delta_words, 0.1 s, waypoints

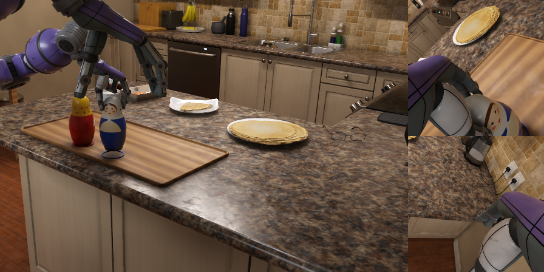R -124 168 681, 0 100 0, 93 0 36, 96, tips 15 -12 123, 21 106 124, 4 106 125, -13 107 122. L -251 360 1269, 0 100 1, -82 0 -57, 45, tips 15 -15 125, 24 -74 126, 6 -76 125, -10 -42 56. Base. Camera 523, 1 33 94, 100 -4 0

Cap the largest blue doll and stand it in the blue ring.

R right 0 tipaway 0 L down 6 near 2 tipaway 0 close 15t501481497i499509498m500509497r500500500 B500500500
